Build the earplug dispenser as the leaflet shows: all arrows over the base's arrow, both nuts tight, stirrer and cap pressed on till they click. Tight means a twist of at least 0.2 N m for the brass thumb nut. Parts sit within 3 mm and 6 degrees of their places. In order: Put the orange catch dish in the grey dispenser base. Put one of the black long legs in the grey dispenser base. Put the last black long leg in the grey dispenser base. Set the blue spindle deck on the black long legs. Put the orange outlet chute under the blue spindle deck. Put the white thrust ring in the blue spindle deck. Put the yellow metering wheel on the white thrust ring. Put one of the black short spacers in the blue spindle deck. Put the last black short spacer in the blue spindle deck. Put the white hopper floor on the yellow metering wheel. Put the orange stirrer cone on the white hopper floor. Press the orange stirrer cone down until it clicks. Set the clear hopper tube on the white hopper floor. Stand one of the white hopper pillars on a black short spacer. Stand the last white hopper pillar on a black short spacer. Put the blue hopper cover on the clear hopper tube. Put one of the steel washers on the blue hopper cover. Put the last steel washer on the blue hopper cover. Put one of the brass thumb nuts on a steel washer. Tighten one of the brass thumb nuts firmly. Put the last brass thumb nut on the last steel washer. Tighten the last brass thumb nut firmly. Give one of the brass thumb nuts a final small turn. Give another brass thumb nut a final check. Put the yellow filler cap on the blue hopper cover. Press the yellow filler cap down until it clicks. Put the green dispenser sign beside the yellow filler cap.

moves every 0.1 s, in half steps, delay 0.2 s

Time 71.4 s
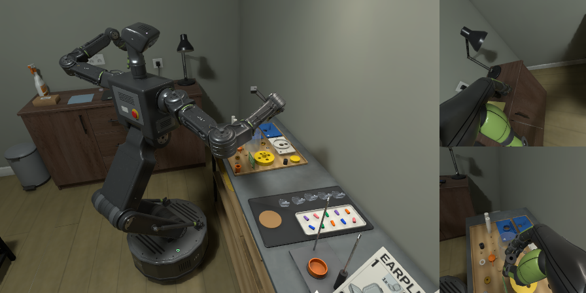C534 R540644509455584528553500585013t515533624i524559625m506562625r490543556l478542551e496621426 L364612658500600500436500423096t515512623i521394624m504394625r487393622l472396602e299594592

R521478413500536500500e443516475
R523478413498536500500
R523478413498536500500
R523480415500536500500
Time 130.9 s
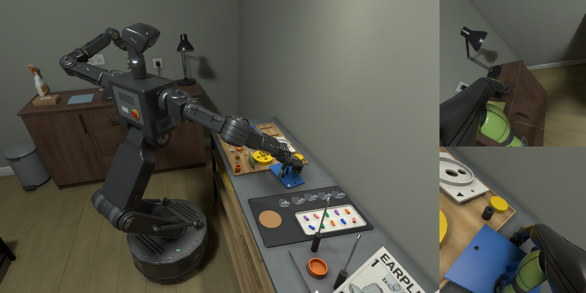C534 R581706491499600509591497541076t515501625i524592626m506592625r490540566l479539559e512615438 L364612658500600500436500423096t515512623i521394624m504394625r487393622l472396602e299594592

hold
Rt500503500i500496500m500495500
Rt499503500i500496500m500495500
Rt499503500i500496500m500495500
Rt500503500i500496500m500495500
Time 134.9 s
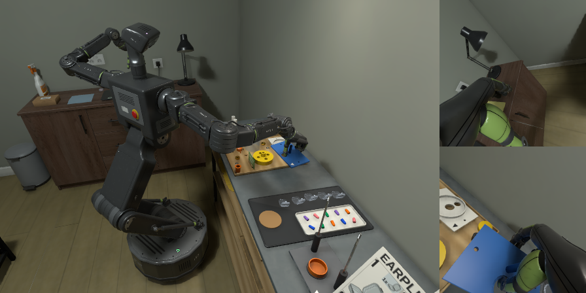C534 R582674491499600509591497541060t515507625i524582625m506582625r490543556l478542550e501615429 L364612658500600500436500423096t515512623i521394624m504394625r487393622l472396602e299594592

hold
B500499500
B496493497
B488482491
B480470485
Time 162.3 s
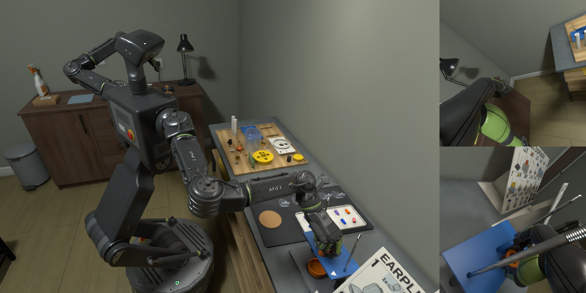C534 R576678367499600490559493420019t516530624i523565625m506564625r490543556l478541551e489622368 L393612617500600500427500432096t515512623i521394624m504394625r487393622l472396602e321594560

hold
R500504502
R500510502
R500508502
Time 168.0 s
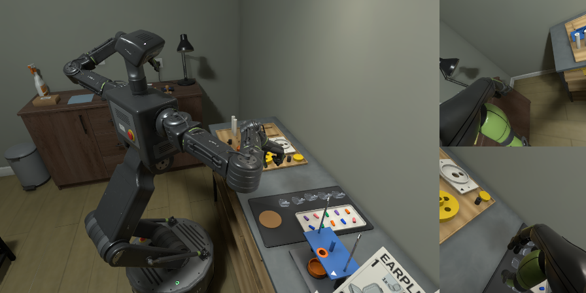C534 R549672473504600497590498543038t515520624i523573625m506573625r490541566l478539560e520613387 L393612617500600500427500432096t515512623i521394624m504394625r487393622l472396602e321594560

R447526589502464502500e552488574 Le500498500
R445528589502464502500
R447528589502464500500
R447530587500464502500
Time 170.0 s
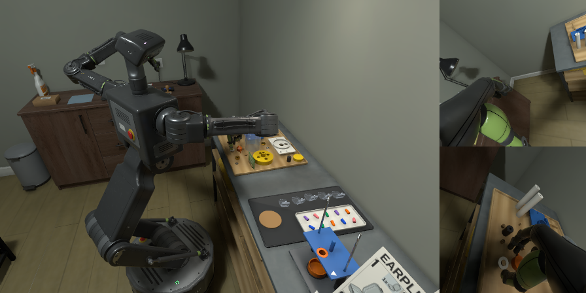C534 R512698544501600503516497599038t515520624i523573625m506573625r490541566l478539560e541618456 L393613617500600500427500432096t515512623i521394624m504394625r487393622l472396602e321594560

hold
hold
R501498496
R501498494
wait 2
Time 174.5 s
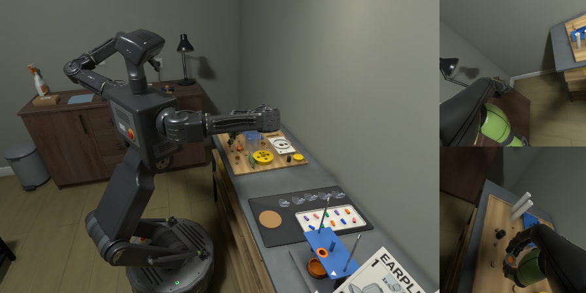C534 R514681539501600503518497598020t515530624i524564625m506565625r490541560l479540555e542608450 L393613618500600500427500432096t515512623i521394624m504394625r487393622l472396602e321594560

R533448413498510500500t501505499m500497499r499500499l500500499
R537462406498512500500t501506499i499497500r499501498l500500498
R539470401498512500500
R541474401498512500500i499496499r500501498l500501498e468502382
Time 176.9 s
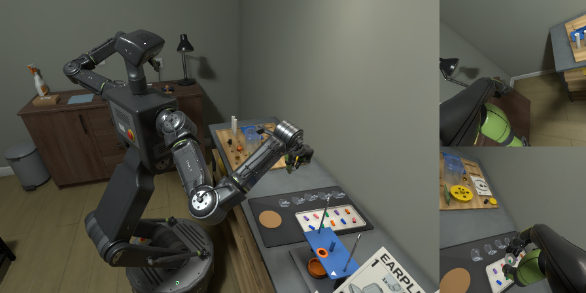C534 R563642417502600502566497575019t515530624i523563625m506564625r490542558l478541552e490633371 L393612617500600500427500432096t515512623i521394624m504394625r487393622l472396602e321595560

R542472407498514500500e517482503
R543472404498512500500e523476504
R543472404498512500500e528476507
R543474404498514498500e532472508
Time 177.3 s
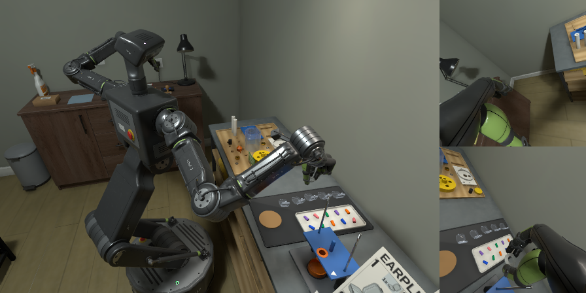C534 R572635393501600502573497568019t515530624i523563625m506564625r490542558l478541552e493629371 L393612617500600500427500432096t515512623i521394624m504394625r487393622l472396602e321594560

R542484407498514498500e534470510
R539512413498512500500
R535544424498510500500
R525574449
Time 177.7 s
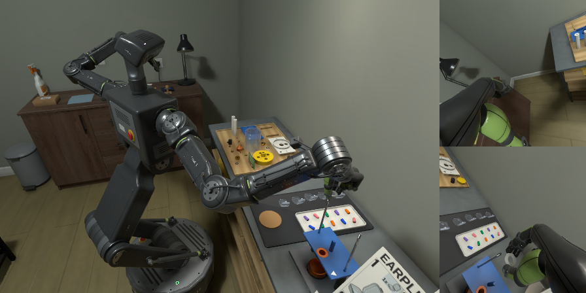C534 R579634375502600503578497562019t515530624i523563625m506564625r490542558l478541552e500624373 L393612617500600500427500432096t515512623i521394624m504394625r487393622l472396602e321594560

R514592475496504499500
R507596493
R502588502
R501574506e484534501
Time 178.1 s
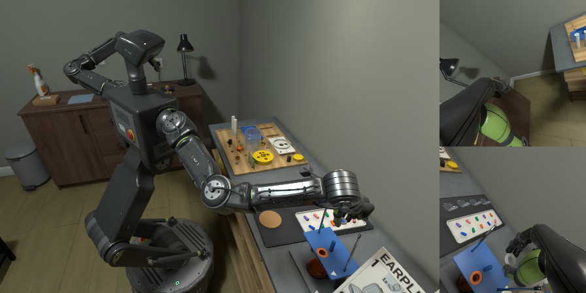C534 R583652367502600501580498559019t515530624i523563625m506564625r490542558l478541552e497627372 L393612617500600500427500432096t515512623i521394624m504394625r487393622l472396602e321594560

R501560506t500507498i500498499
R503542504t500506499i500498500m500498500
R500528502t499504499m500499500l501499501
R501514504r500500501
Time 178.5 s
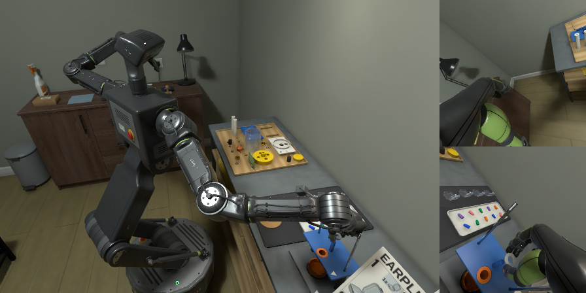C534 R583666368502600501580498559019t515530624i524564625m506565625r490542558l478541552e495632373 L393612617500600500427500432096t515512623i521394624m504394625r487393622l472396602e321594560

Rm500498499
Rt501504499l500500501
hold
hold
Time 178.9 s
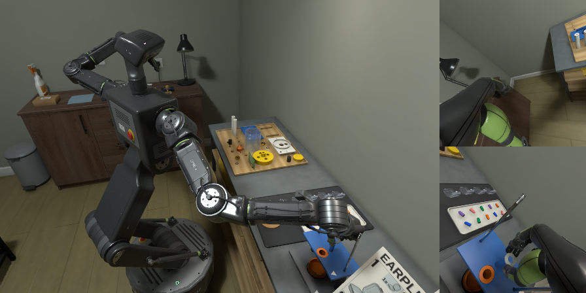C534 R583668368502600501580498559019t514530624i524564626m506565625r490542559l479540553e495633373 L393612617500600500427500432096t515512623i521394624m504394625r487393622l472396602e321594560

hold
hold
R501496506
hold
hold
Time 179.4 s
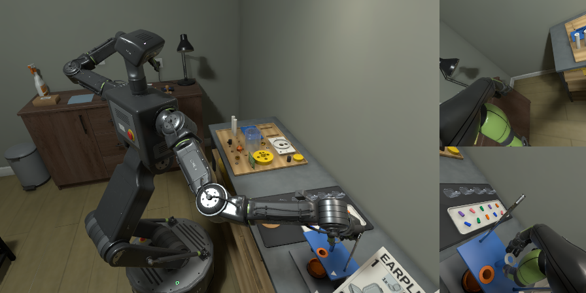C534 R583668368502600501580498559019t515530624i524564626m506565625r490542559l478541554e495633373 L393612617500600500427500432096t515512623i521394624m504394625r487393622l472396602e321594560

hold
R500502502504500501500
R500504500507500505500
R500504500507500505500
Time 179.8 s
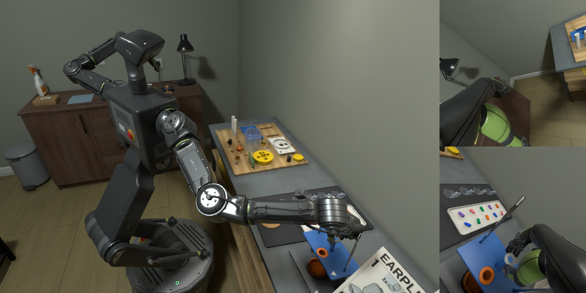C534 R583668368502600501580498559019t515530624i524564626m506565625r490542559l478541554e495633373 L393612617500600500427500432096t515512623i521394624m504394625r487393622l472396602e321594560

R500504502507500505500
hold
hold
hold
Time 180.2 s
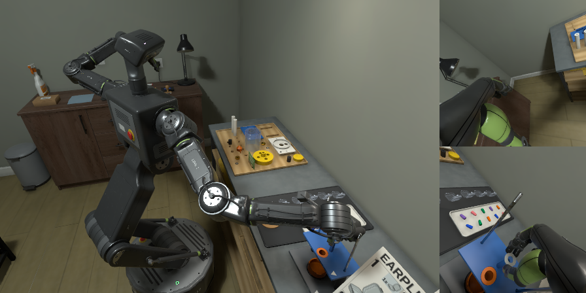C534 R583669368498600507581497559019t515530624i524564626m506565625r490542559l478541554e497632374 L393612617500600500427500432096t515512623i521394624m504394625r487393622l472396602e321594560

R500498502
R500500502502500500500
R500502502
R500504502
R500506502
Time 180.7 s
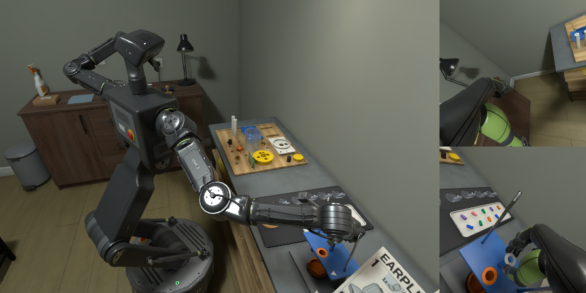C534 R583669368499600508581496559019t515530624i524564626m506565625r490542559l478541554e497632374 L393612617500600500427500432096t515512623i521394624m504394625r487393622l472396602e321594560

R500506502
R500506502
R501508504
R501506504
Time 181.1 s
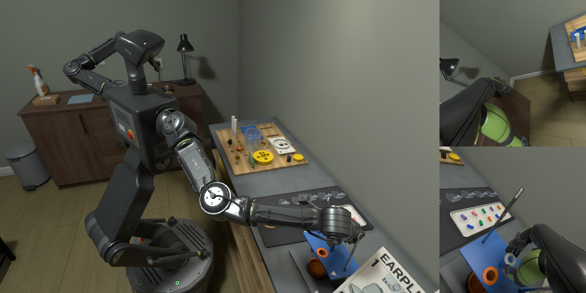C534 R583671368499600508581496559019t515530624i524564626m506565625r490542559l478541554e497633374 L393612617500600500427500432096t515512623i521394624m504394625r487393622l472396602e321594560

hold
hold
hold
R498506500
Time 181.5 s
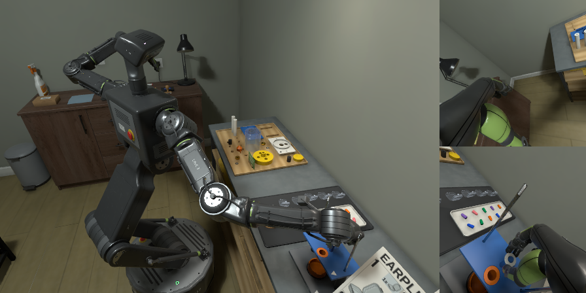C534 R583672368499600508581496559020t515530624i524564626m506565625r490542559l478541554e497633374 L393612617500600500427500432096t515512623i521394624m504394625r487393622l472396602e321594560

R498516500
R498526502
R500528502
R500524502
R502516502
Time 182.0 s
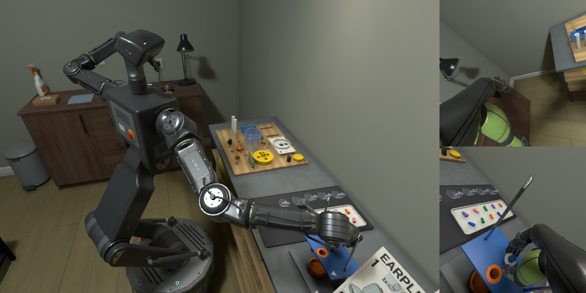C534 R582677368499600508581497559019t515530624i524564626m506565625r490542559l478541554e496635374 L393612617500600500427500432096t515512623i521394624m504394625r487393622l472396602e321594560

R502508502
hold
Rt501505499i499497499r500499501
Rt501506499i499496499m500498500r500499500
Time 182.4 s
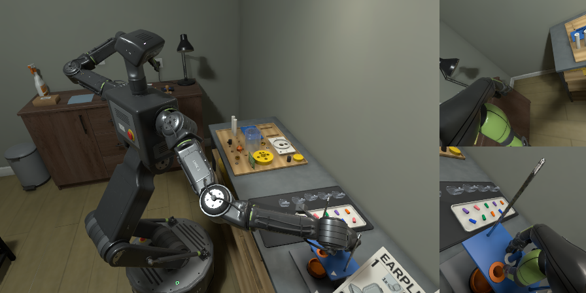C534 R583679368499600508581496559019t515530624i524564626m506565625r490542559l478541554e497635374 L393612617500600500427500432096t515512623i521394624m504394625r487393622l472396602e321594560

Rt501505499i499497499r500500499
Rt500502500i500499500m500499500r500501499
Rt500499500i500501500m500501500
Rt500496500i500504500m500504500
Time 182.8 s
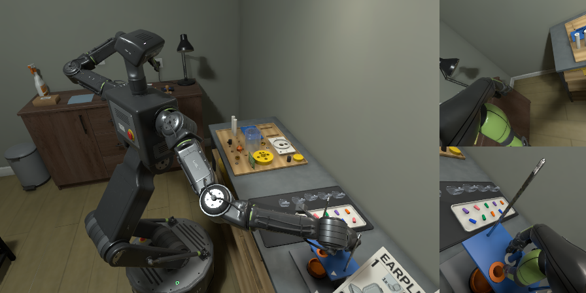C534 R583679368499600508581496559020t515530624i524564626m506565625r490542559l478541554e497635374 L393612617500600500427500432096t515512623i521394624m504394625r487393622l472396602e321594560

Rt500494500i500505500m500506500
Rt500491500i500509500m500509500r500498503l500499502
Rt500491500i500506500m500507500r500499504l500499504
Rt500491500m500505500r500500504
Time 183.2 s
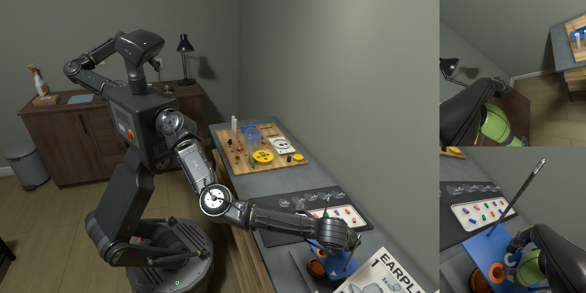C534 R583679368499600508581496559029t515526624i524569626m506570625r490542559l478540554e497635374 L393612617500600500427500432096t515512623i521394624m504394625r487393622l472396602e321594560

Rm500503500r500501503l501499504
Ri500499499r500500502l501500502
Rt499497501i500499500r500500502
R500492502r500499501l500500501
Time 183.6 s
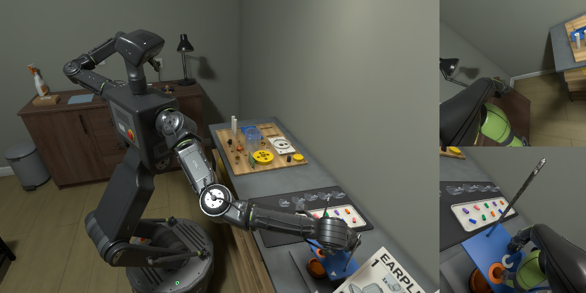C534 R583679368499600508581496559040t515519624i524573626m506575625r490542564l479539559e497635374 L393612617500600500427500432096t515512623i521394624m504394625r487393622l472396602e321594560

R500482502t499499501m500500501r500499501
R500468502t500503500m500497500r500499501
R500458502t500504500m500497500
R501450504
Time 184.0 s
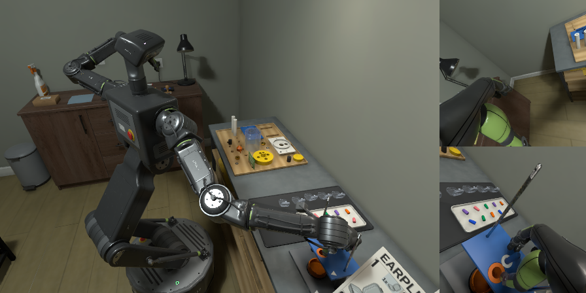C534 R583676368499600508581496559041t514517625i524572626m506575625r490541565l479539560e496634374 L393612617500600500427500432096t515512623i521394624m504394625r487393622l472396602e321594560

R501446504t500502500m500499500
R500454502
R500464502
R500478502
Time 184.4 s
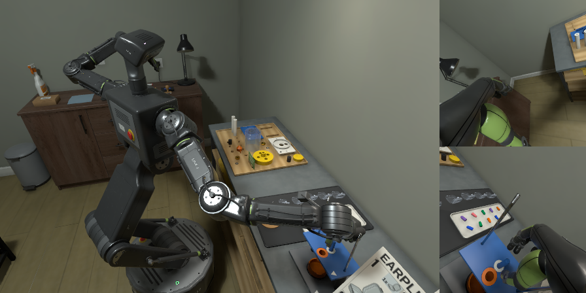C534 R583665368499600508581496559037t515521625i524572626m506573625r490540566l479539560e497631373 L393612617500600500427500432096t515512623i521394624m504394625r487393622l472396602e321594560

hold
hold
hold
R487494498t500499500i500502500m500502500
R471490495
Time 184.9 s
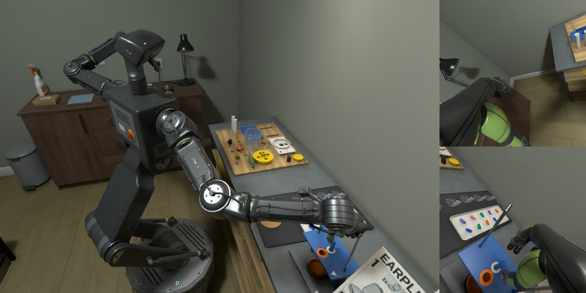C534 R583663368499600508581496559037t515521625i524572626m506573625r490540566l479539560e497630373 L393612617500600500427500432096t515512623i521394624m504394625r487393622l472396602e321594560

R454488492
R441484491
R427482491e443526486
R417480501
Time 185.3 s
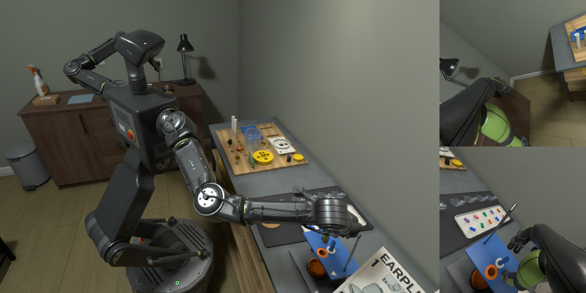C534 R573661366499600508581496559039t515520625i524574626m506574625r490540566l479539560e489633370 L393612617500600500427500432096t515512623i521394624m504394625r487393622l472396602e321594560

R418484528
R425492557
R450502582498498502500
R476510600e469530508
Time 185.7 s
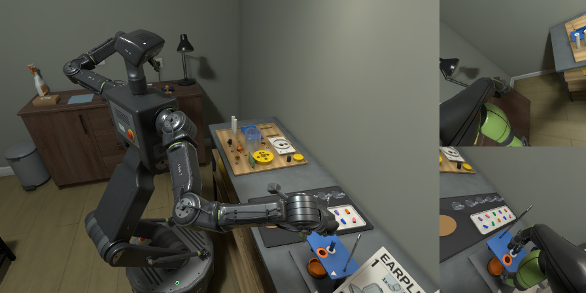C534 R556658371499600507581496559040t515520625i524574626m506574625r490540566l479539560e473640369 L393612617500600500427500432096t515512623i521394624m504394625r487393622l472396602e321594560

R494516609
R502518608500500500500
R501518606
R499518606500498500500e507512507
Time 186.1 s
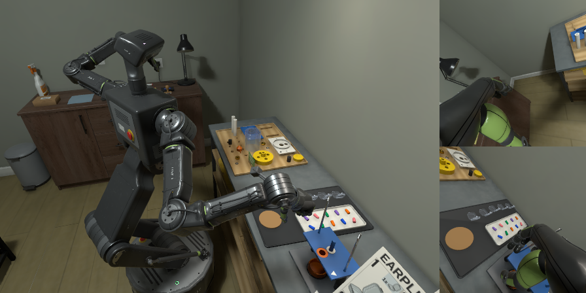C534 R553661390498600506580498560040t515520625i524574626m506574625r490540566l479539560e468645370 L393612617500600500427500432096t515512623i521394624m504394625r487393622l472396602e321594560

R501518606e518510507
R503516605500500500500e523504504
R501518606498500500500e529500503
R501518606e537496503
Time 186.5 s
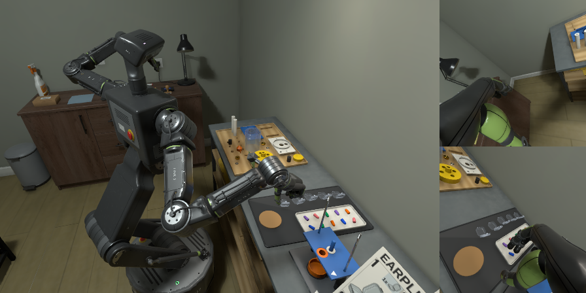C534 R553665416498600505580498560040t515520625i524574626m506574625r490540566l479539560e472646371 L393612617500600500427500432096t515512623i521394624m504394625r487393622l472396602e321594560

R501518606500500498500e546490506
R501518606500500498500e554486506
R501516606e567480512
R501516606498500500500
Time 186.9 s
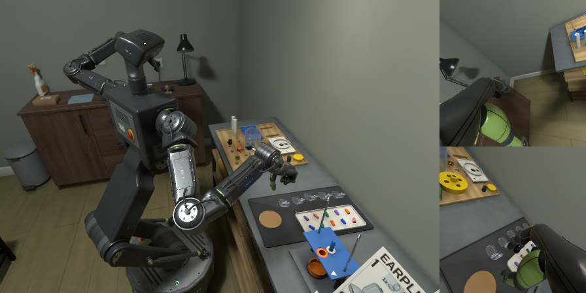C534 R553669436499600504580499560040t515520625i524574626m506574625r490540566l479539560e482644372 L393612617500600500427500432096t515512623i521394624m504394625r487393622l472396602e321594560

R501516606e590436512
R501518604e602404522
R501518604500500500500e612388542
R501518606500500498500e616392566
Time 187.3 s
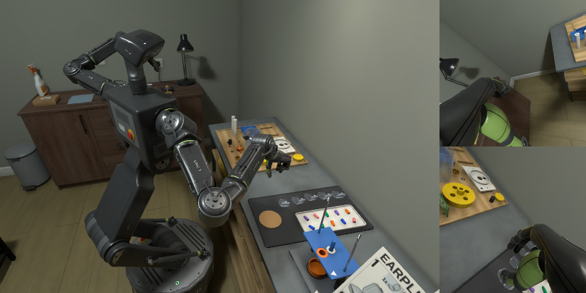C534 R553673461499600502580500560040t515520625i524574626m506574625r490540566l479539560e502630376 L393612617500600500427500432096t515512623i521394624m504394625r487393622l472396602e321594560

R501518606500500498500
R500518608500500500500e596438602 Le500500500
R501516606500500500500e583468609
R499520606e568484613
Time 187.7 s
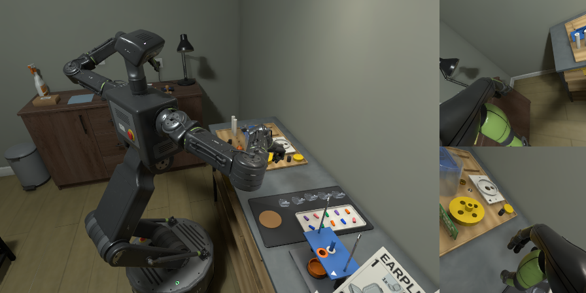C534 R553678483500600501580500560040t515520625i524574626m506574625r490540566l479539560e525610393 L393612617500600500427500432096t515512623i521394624m504394625r487393622l472396602e321594560

R499518606500500500500
R501516602
R499514594500500500500
R499518582
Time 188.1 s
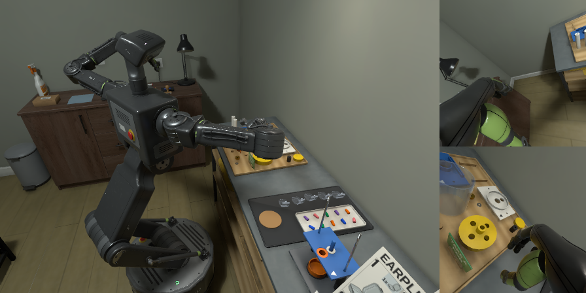C534 R553682503499600500579500561040t515520625i524574626m506574625r490540566l479539560e538607418 L394613617500600500427500432096t515512623i521394624m504394625r487393622l472396602e321595560

R498518567500500498500
R499518551
R500518533500500500500
R499518516
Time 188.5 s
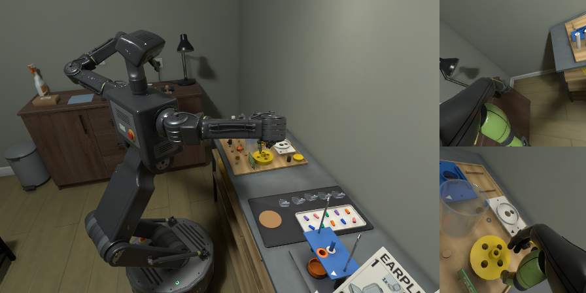C534 R553686522500600499579501561040t515520625i524574626m506574625r490540566l479539560e542609435 L394613618500600500427500432096t515512623i521394624m504394625r487393622l472396602e321595560

R499510504
hold
hold
hold
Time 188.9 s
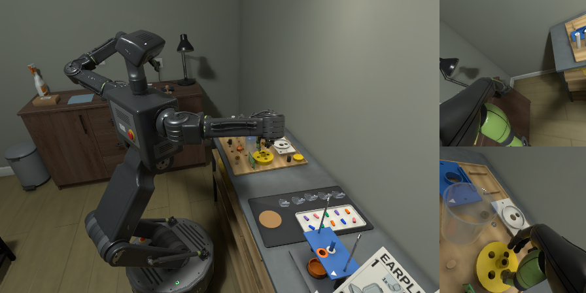C534 R553689524499600499580501561040t515520625i524574626m506574625r490540566l479539560e542610438 L394613617500600500427500432096t515512623i521394624m504394625r487393622l472396602e321595560

hold
R501498496
hold
R501498496
hold
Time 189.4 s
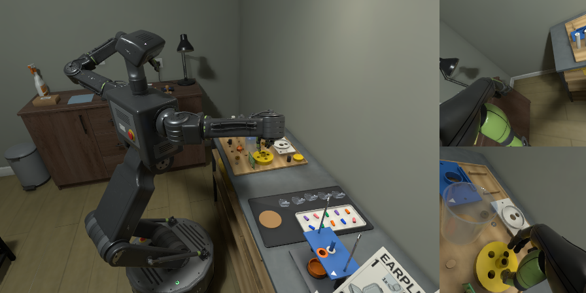C534 R553689524499600499579501561040t515520625i524574626m506574625r490540566l479539560e542610438 L393613617500600500427500432096t515512623i521394624m504394625r487393622l472396602e321595560

hold
hold
R500510498e501498504
R500522498
R500532498
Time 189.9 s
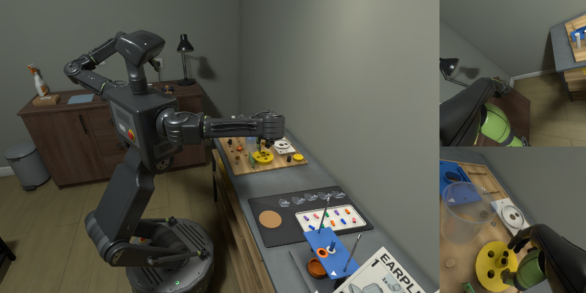C534 R553689523499600499579501561040t515520625i524574626m506574625r490540566l479539560e542610438 L393613617500600500427500432096t515512623i521394624m504394625r487393622l472396602e321594560

R500534498
R502528500
R500520498
R500508498
